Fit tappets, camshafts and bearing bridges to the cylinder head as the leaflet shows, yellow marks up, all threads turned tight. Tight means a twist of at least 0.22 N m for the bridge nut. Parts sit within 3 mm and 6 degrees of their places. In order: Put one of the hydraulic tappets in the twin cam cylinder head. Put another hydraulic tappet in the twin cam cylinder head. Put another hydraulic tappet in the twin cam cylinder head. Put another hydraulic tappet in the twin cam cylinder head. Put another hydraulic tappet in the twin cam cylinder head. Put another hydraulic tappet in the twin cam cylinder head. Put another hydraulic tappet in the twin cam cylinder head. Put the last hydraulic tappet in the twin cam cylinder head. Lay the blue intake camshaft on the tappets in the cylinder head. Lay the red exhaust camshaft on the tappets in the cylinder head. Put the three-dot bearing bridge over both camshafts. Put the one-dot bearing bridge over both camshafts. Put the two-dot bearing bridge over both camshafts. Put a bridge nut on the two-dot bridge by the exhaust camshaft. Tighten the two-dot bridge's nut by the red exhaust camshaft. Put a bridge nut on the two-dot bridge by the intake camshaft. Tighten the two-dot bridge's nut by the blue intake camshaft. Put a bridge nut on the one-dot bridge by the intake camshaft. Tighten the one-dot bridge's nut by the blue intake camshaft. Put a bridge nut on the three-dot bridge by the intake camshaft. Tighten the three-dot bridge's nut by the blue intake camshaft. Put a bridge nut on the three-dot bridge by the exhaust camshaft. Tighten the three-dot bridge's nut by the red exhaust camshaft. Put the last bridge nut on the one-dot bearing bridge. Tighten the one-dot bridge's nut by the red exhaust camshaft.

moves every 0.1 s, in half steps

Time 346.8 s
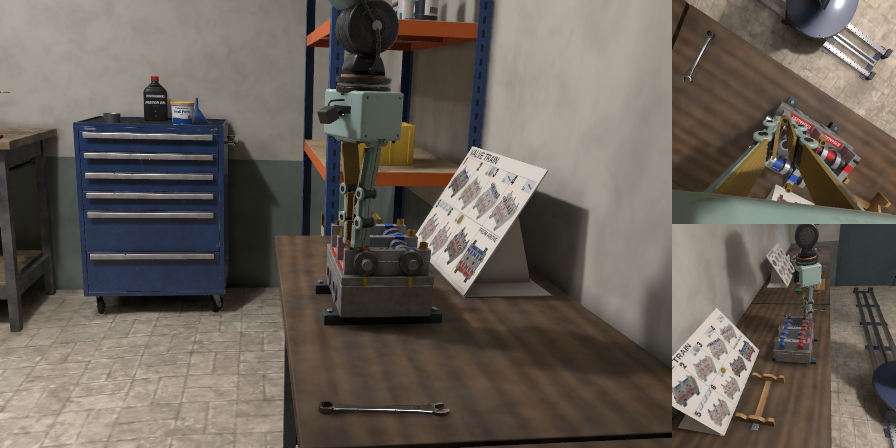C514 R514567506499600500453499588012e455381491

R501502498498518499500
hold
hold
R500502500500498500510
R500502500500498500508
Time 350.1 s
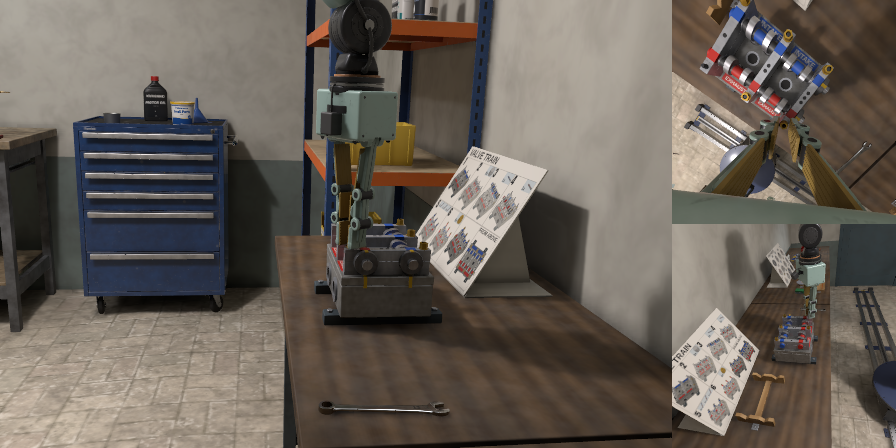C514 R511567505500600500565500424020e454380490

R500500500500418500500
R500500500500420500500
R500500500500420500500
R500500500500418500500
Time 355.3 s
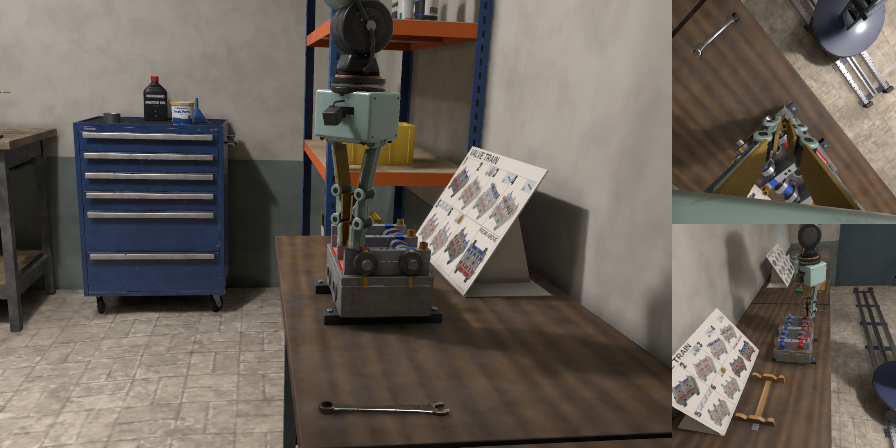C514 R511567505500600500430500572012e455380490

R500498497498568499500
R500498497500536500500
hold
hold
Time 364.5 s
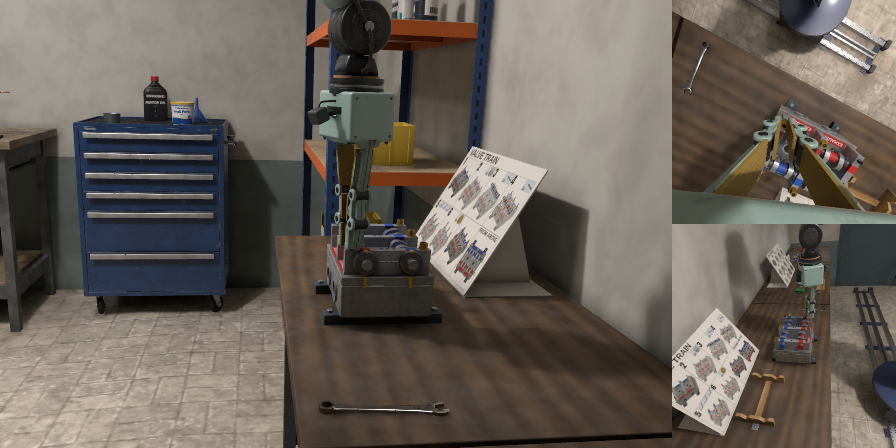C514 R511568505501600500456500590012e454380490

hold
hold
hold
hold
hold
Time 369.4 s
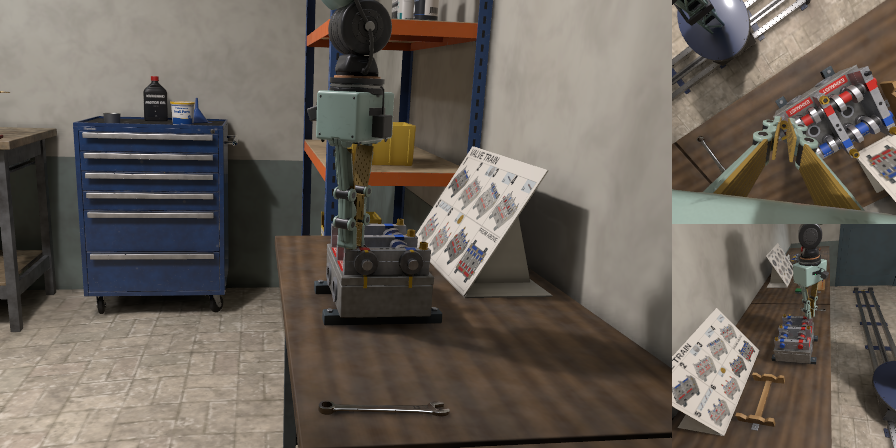C514 R511567505500600500555500583012e454380490

hold
R500500500500506500500
R500500500500534500500
R501500498500566500500
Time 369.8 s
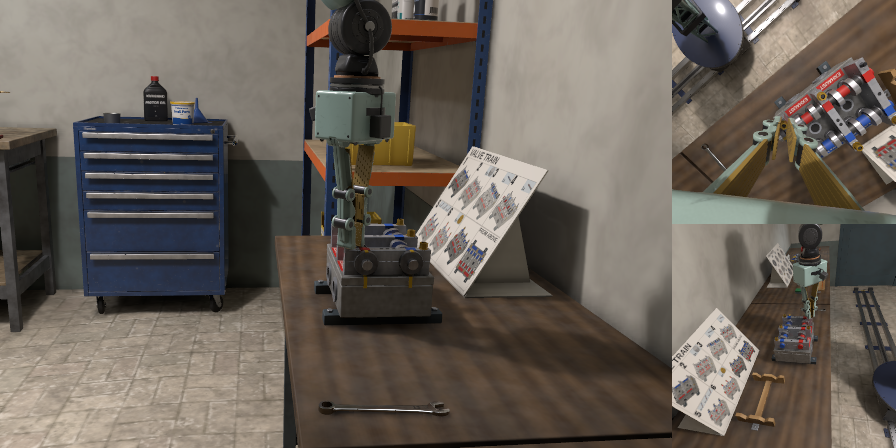C514 R511567505500600500569500573012e454380490

R501500498500582500500
R500500500500584500500
R500500500500584500500
R500500500500582500500
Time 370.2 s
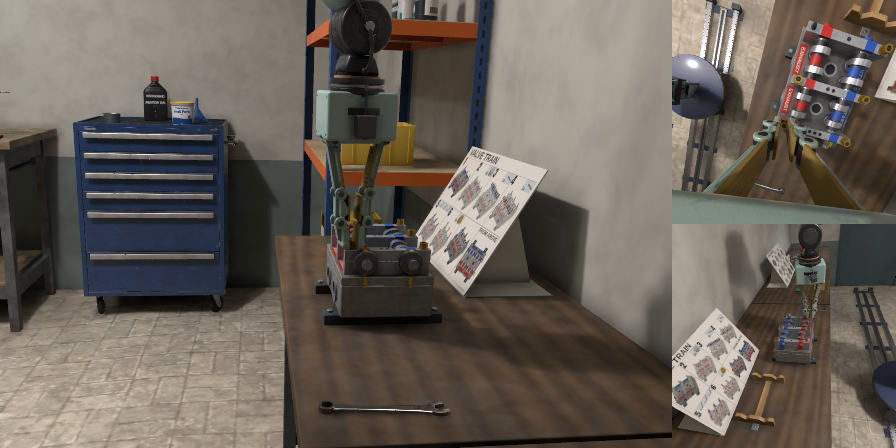C514 R511568505500600500598500519012e455380490

R501500498500582500500
R501500498500584500500
R501500498500584500500
R500500500500584500500
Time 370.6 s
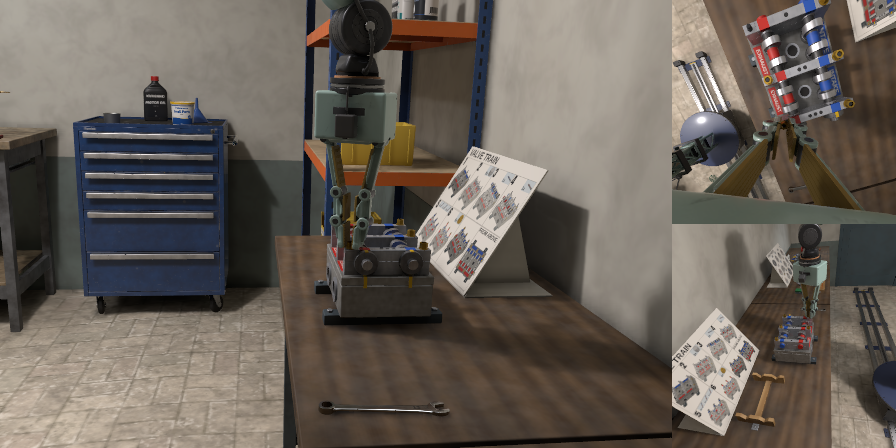C514 R511568505500600500591500459012e455380490

R500500500500584500500
R500500500500582500500
R501500498500582500500
R501500498500584500500
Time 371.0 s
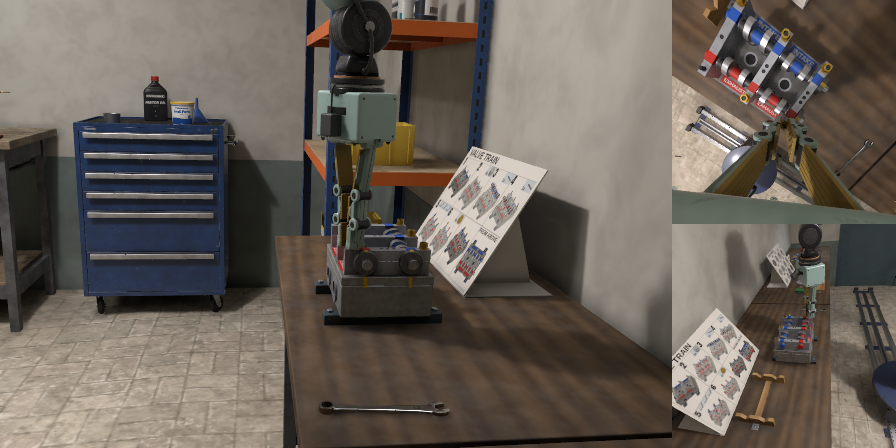C514 R511568505500600500550500414012e455380490

R501500498500584500500
R500500500500584500500
R500500500500584500500
R501500498500584500500
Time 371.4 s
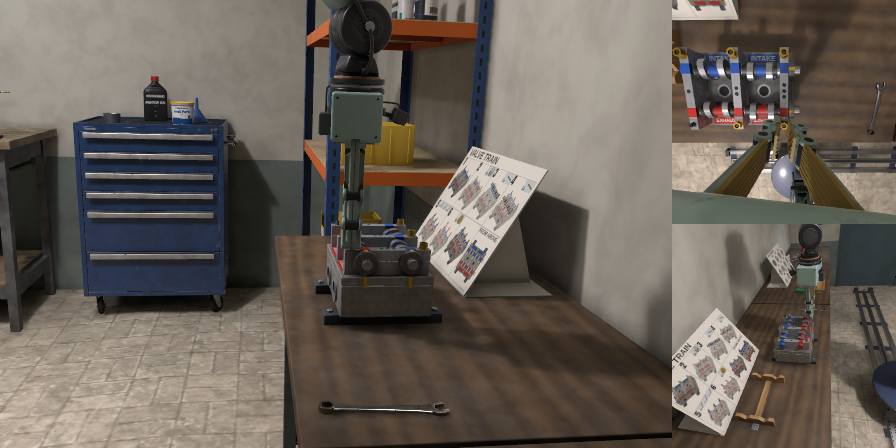C514 R511568505500600500490500400012e455380490

R501500498500582500500
R501500498500582500500
R501500498500584500500
R501500498500584500500
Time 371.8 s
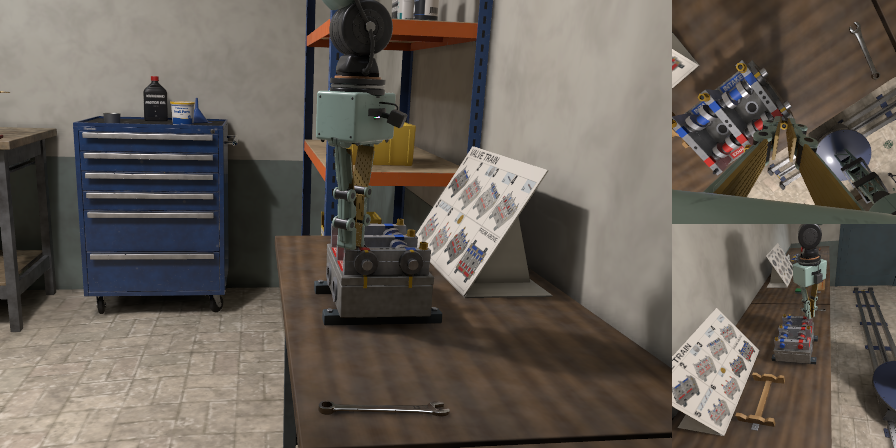C514 R511568505500600500434500425012e455381490

R501500498500584500500
R501500498498582499500
R501500498498582499500
R501500498500584500500
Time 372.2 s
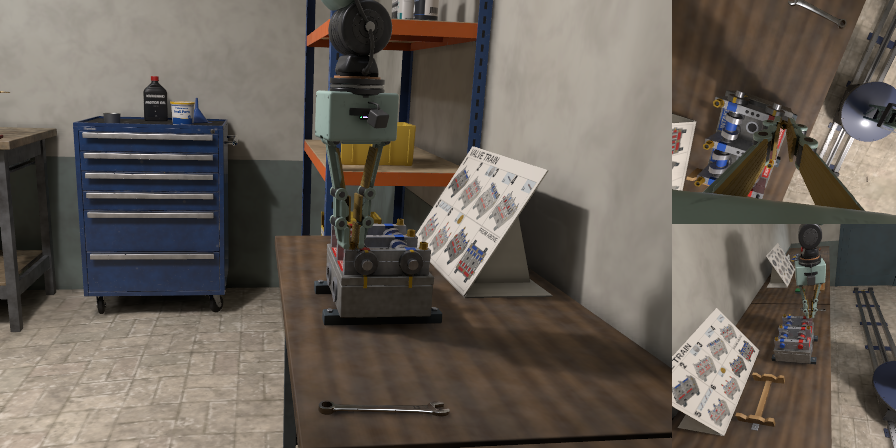C514 R511568505500600499403500476012e455381491

R501500498500584500500
R501500498500584500500
R501500498498584499500
R501500498500582500500
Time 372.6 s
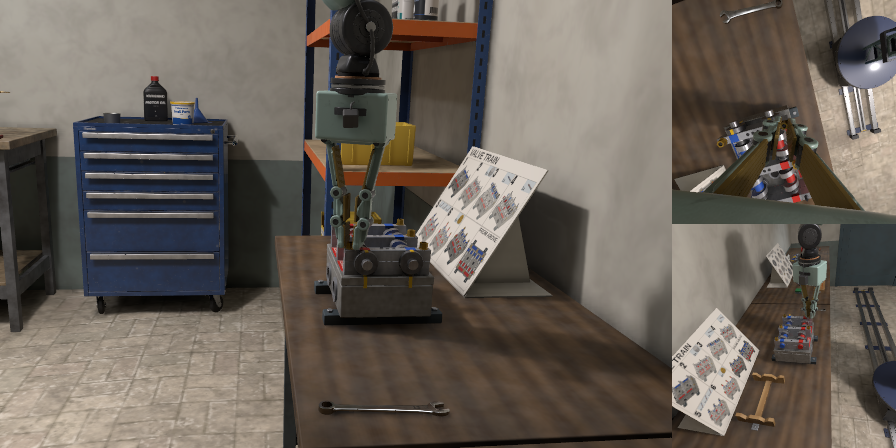C514 R511568505500600500407500537012e455381490

R500500500500582500500
R501500498498584499500
R501500498498584499500
R501500498500574500500
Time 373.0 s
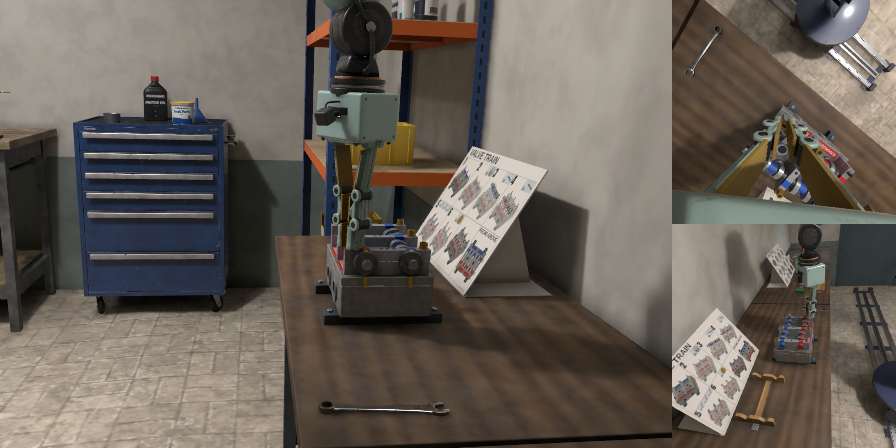C514 R511568505500600500446500584012e455381490

R501500498500542500500
hold
hold
R501500498500500500510
R500500500498500499508
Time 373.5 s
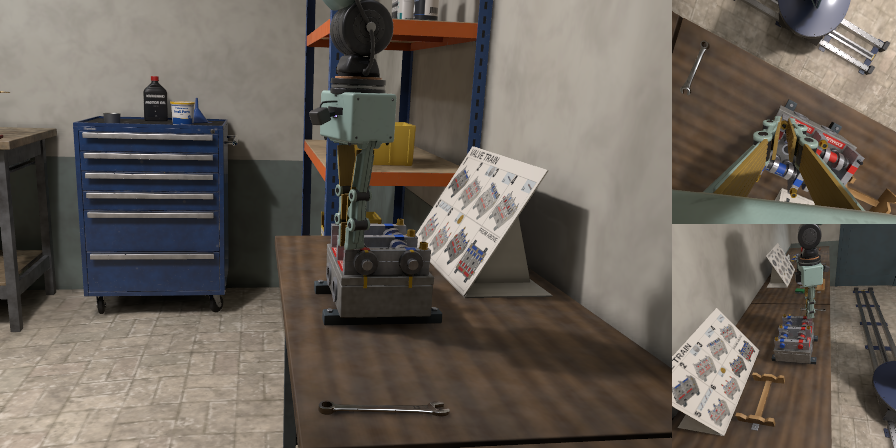C514 R511568505500600500456500590012e455381490

hold
hold
R501500498500498500500
R500500500500474500500
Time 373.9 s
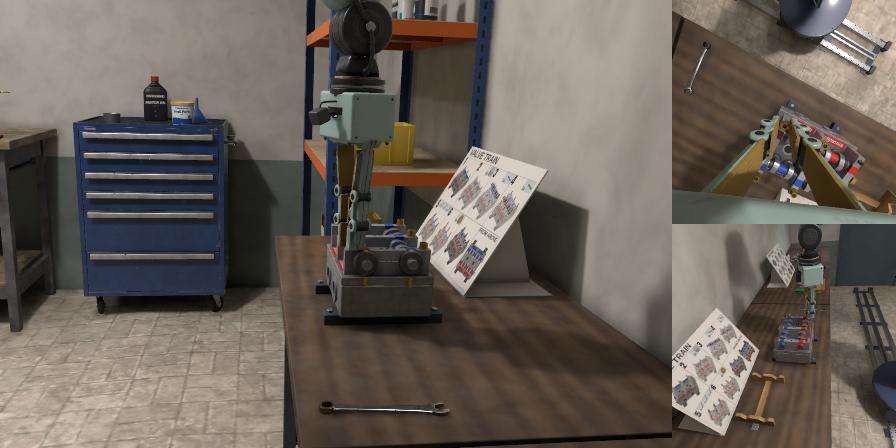C514 R511568505500600499454501589020e455381490

R500500500500442500500
R500500500500422500500
R500500500500416500500
R500500500502416501500
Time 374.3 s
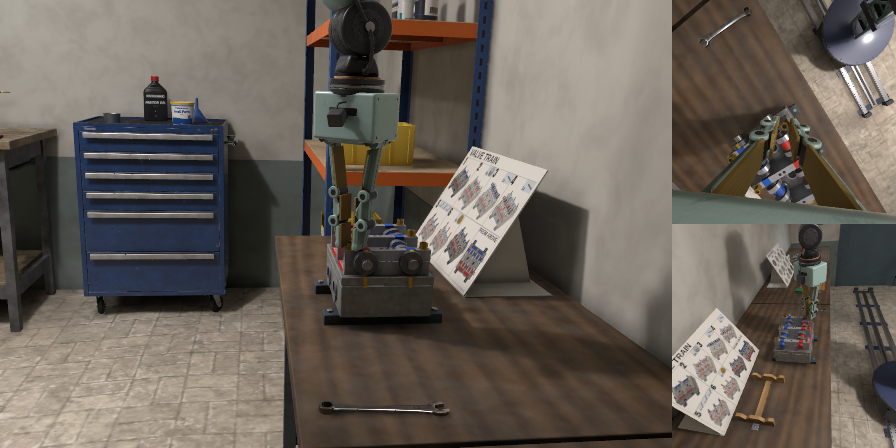C514 R511568505500600500414500550020e455381490

R500500500502416501500
R500500500500416500500
R500500500500416500500
R500500500500416500500
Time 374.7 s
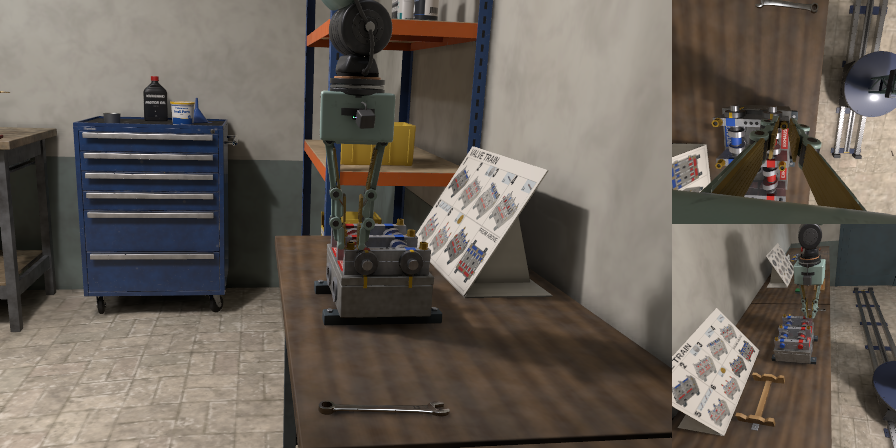C514 R511568505500600500400500490021e455381490

R500500500500418500500
R500500500500418500500
R500500500500416500500
R500500500500416500500
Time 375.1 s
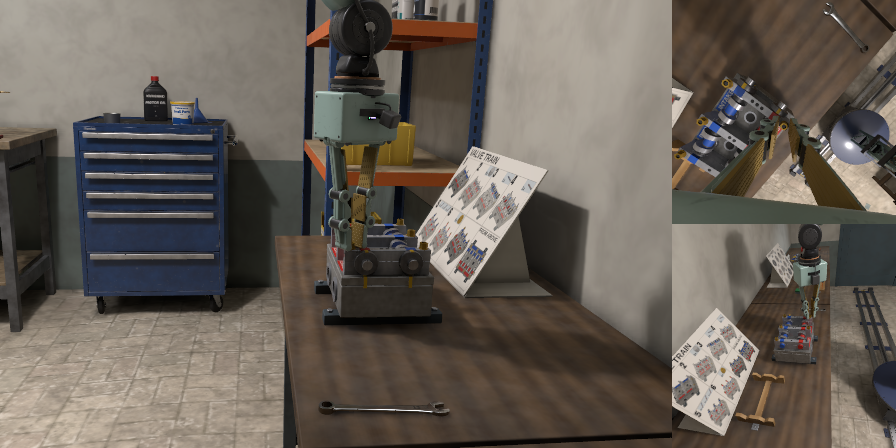C514 R511568505500600500425500434020e455381490

R500500500500418500500
R500498500500416500500
R500500500500416500500
R500500500500416500500
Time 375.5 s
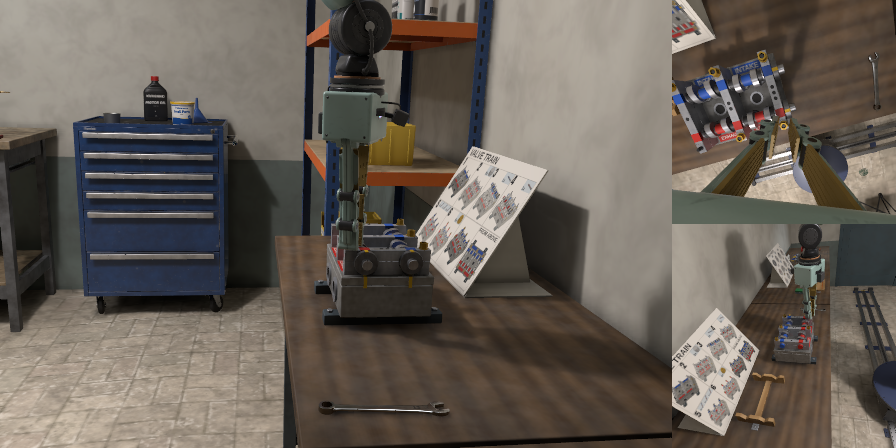C514 R511568505500600500477500403020e455380490

R500500500500416500500
R500500500500418500500
R500500500500418500500
R500500500500416500500
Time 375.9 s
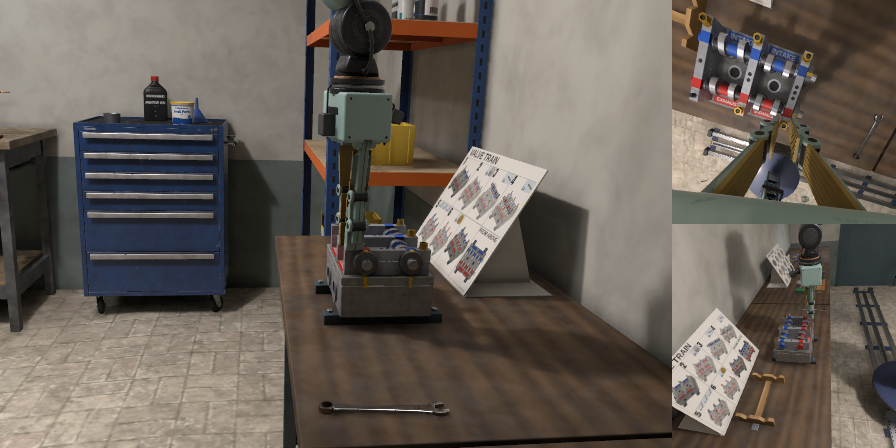C514 R511568505500600500538500407020e455381490

R500500500500416500500
R500500500500416500500
R500500500500416500500
R500500500500418500500
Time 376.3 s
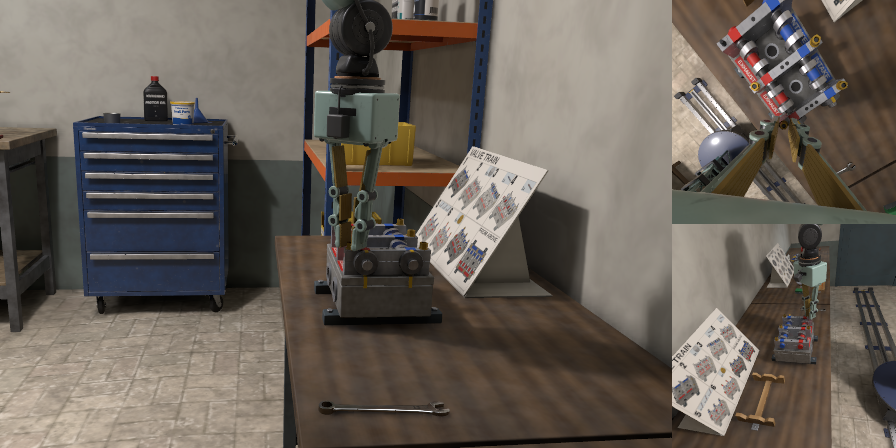C514 R511568505500600500585500447020e455381490

R500500500500418500500
R500500500500418500500
R500500500500440500500
R500500500500474500500
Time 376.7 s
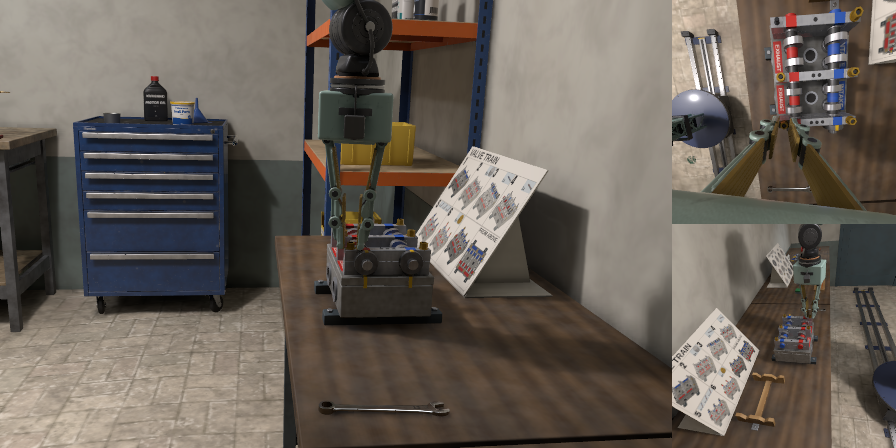C514 R511568505500600500600500494020e455381490

hold
R500500500500500500480
hold
hold
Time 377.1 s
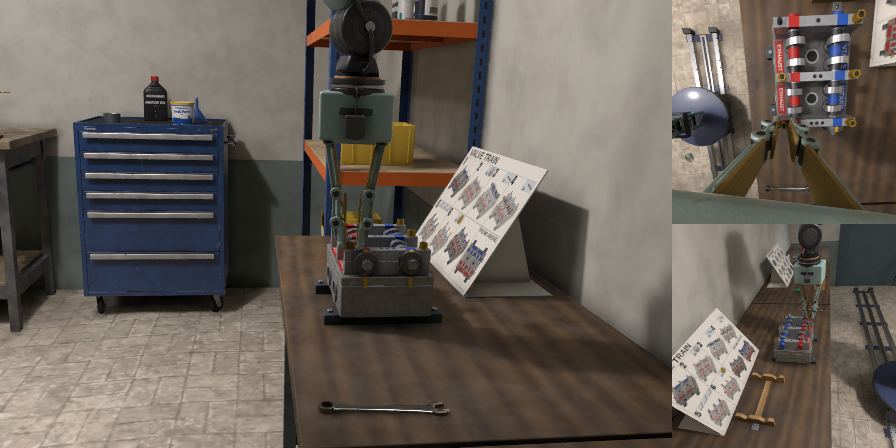C514 R511568505500600500600500494013e455381490

hold
hold
hold
R500500500500502500500
R500500500500526500500
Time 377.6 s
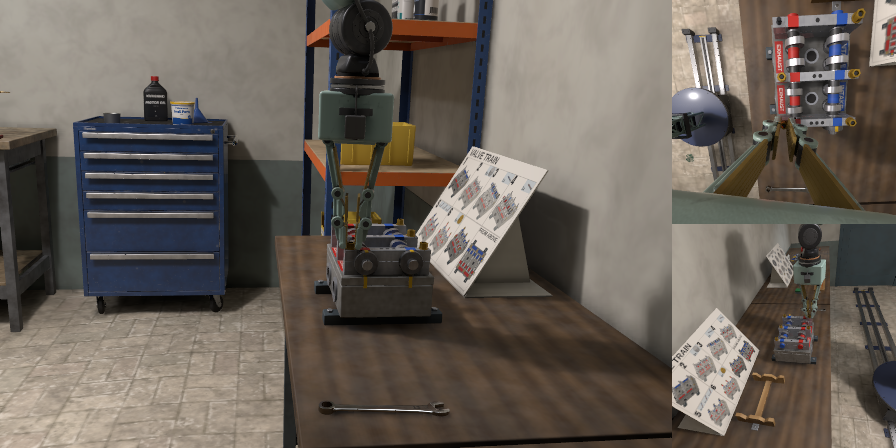C514 R511568505500600500600500492012e455381490

R500500500500556500500
R500500500500576500500
R500500500500582500500
R500500500500582500500
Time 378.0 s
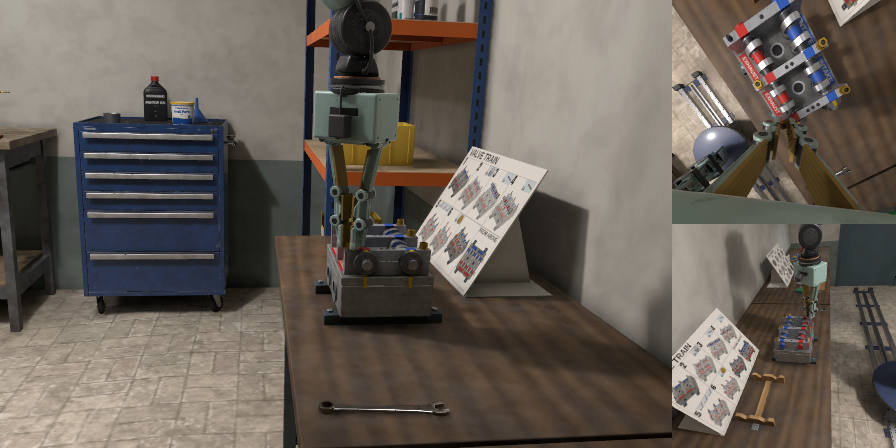C514 R511568505500600500580500440012e455381490

R500500500500580500500
R500500500500580500500
R501500498500582500500
R501500498500582500500
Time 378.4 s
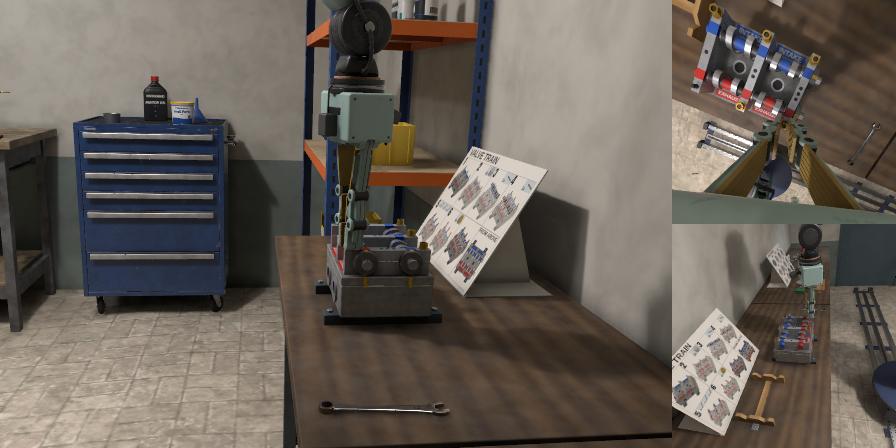C514 R511568505500600500532500405012e455381490

R501500498500582500500
R500500500500580500500
R501500498500580500500
R501500498500582500500
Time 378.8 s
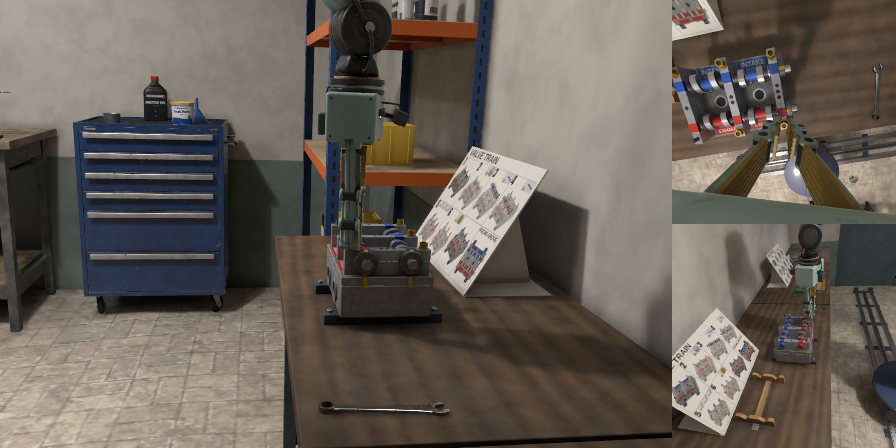C514 R511568505500600500473500404012e455381490

R501500498500582500500
R501500498500582500500
R501500498500580500500
R501500498500580500500
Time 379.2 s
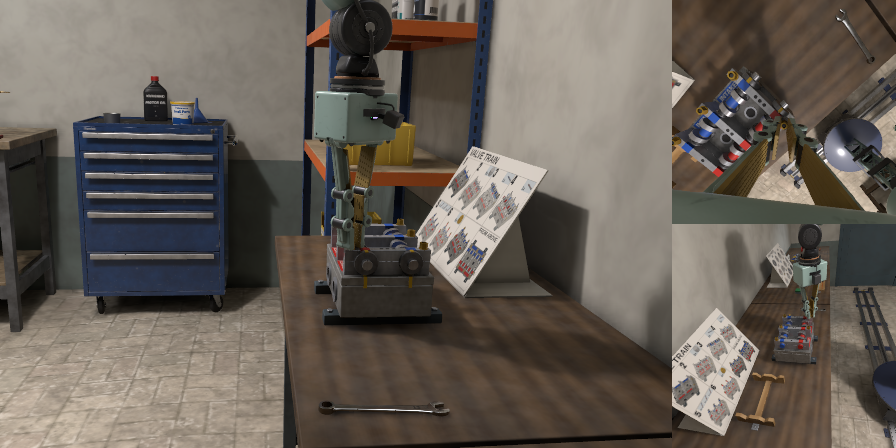C514 R511568505500600500423500436012e455381490

R501500498500582500500
R501500498498580499500
R501504498498566499500
R501506498500550500500
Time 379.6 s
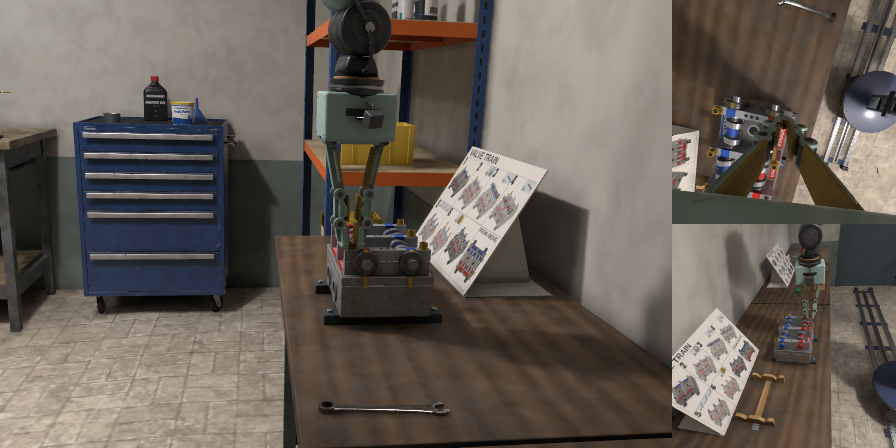C514 R511568505500600499401500484012e455381491

R501510498502540501500
R501514498500538500500
R500518497498536499500
R500522497498536499500
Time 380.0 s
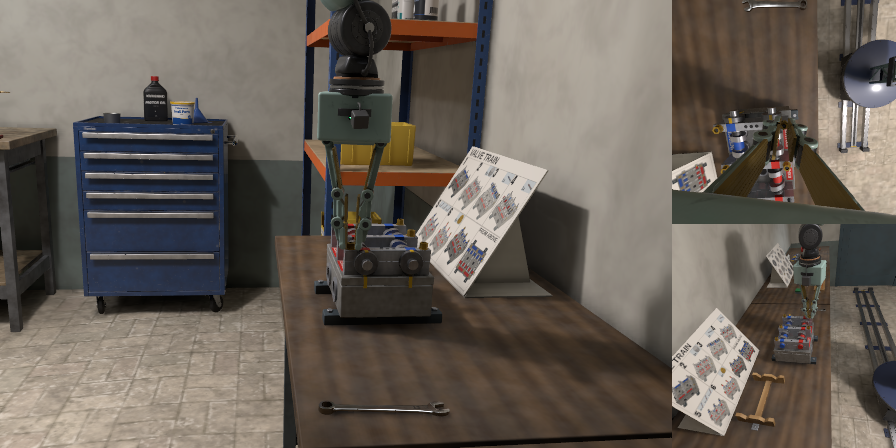C514 R511568505501600500401501512013e455381491

R501522498500538500500
R501520498499538502500
R501520498499538502500
R501520498500538500500
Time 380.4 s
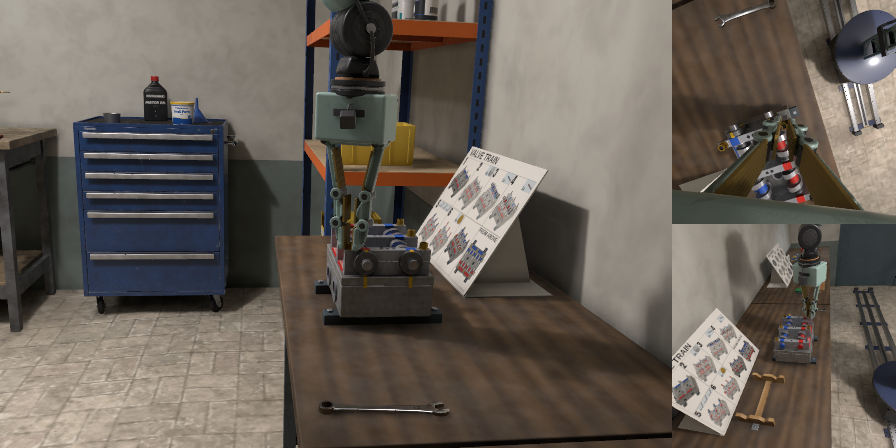C514 R511568505499600500408500539012e455381491

R500520497501538498500
R500520497498540499500
R501520498499540502500
R501520498499540502500
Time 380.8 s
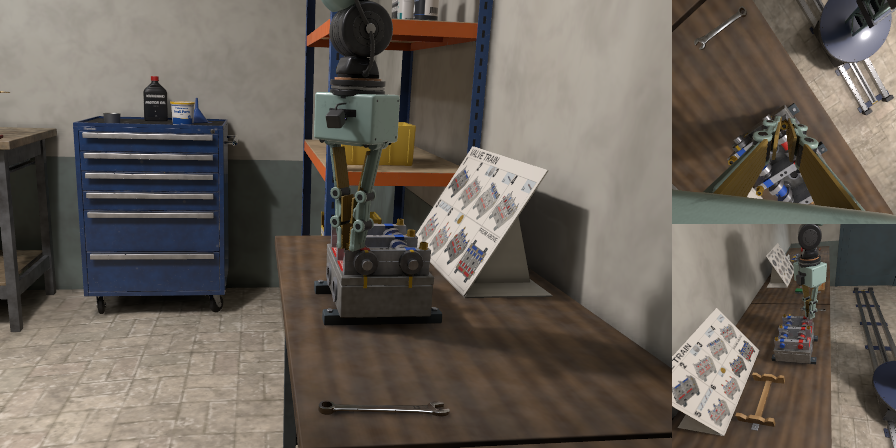C514 R511568505500600500420500560013e455381490

R501520498500540500500
R498520499500540497500
R500520497500528500500
hold
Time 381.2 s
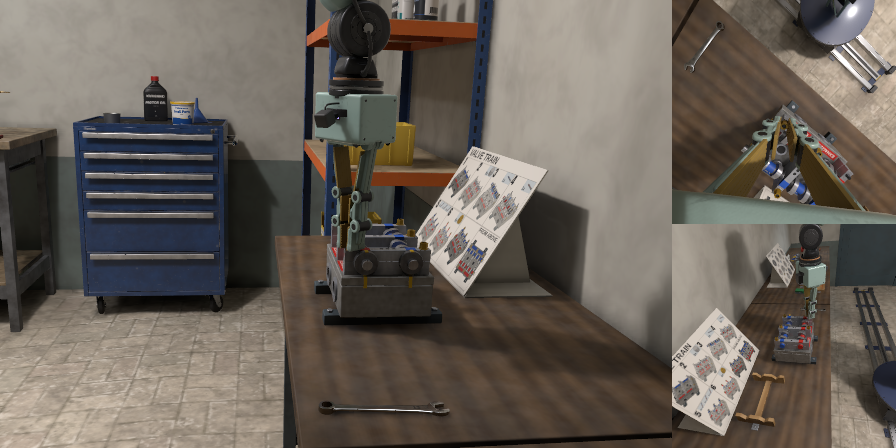C514 R511568505501600500437500578014e455381490

R501520498499504502500
hold
hold
R501510498
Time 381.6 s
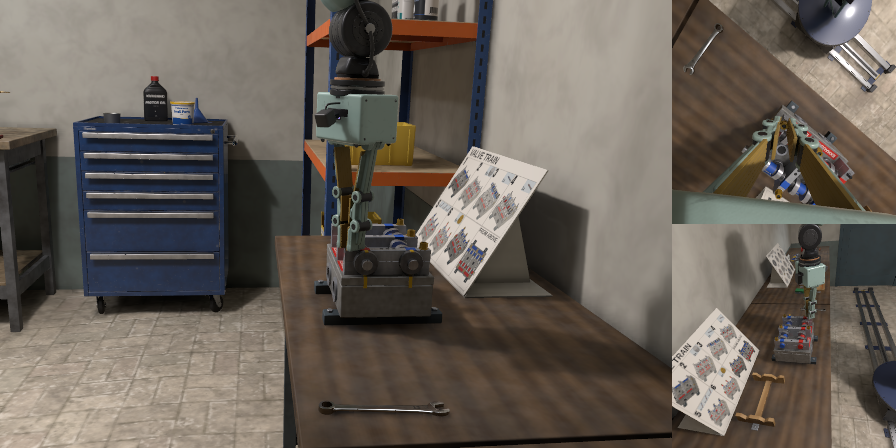C514 R511568505500600500439500579014e455381491

R501502498500500500510
R500500497
hold
R500500500
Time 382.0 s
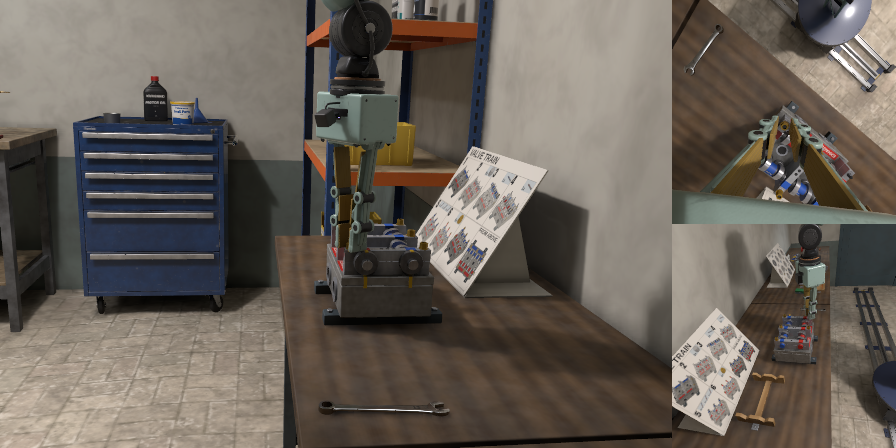C514 R511568505500600500439500579024e455381490

hold
hold
hold
R500494500
R500486500
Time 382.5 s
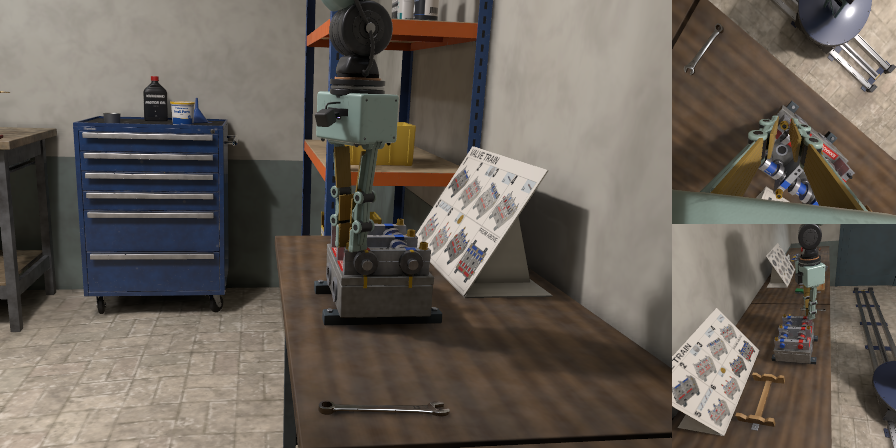C514 R511568505500600500439500579024e455381490

R500466500
R500450500
R500436500
R502436501500498500500
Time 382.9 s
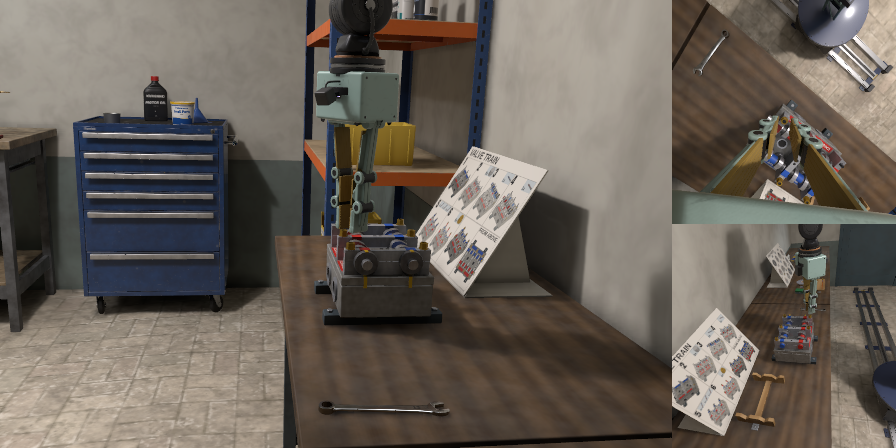C514 R511560505500600500439500579024e449374489

R502444504501492498500
R505456506501486496500
R507476510500478493500
R509492514501468488540
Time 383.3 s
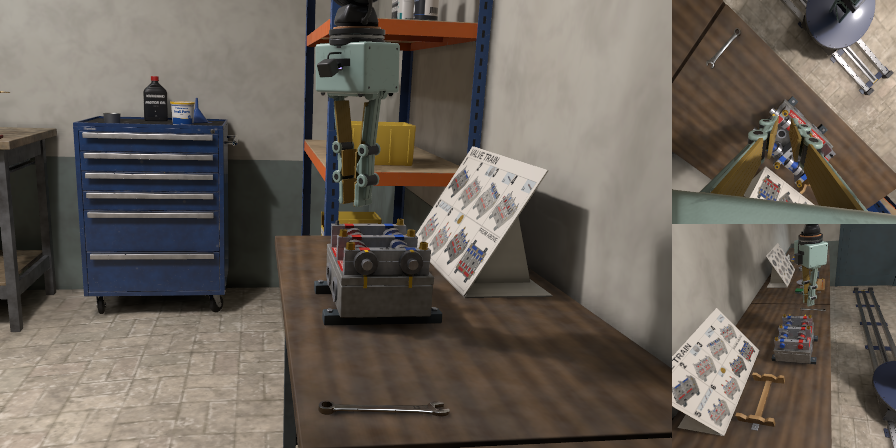C514 R512548506504600501431502572024e442368488

R510506517502460484540
R512514518501454481540
R509518519499450477540
R506516519498448476540
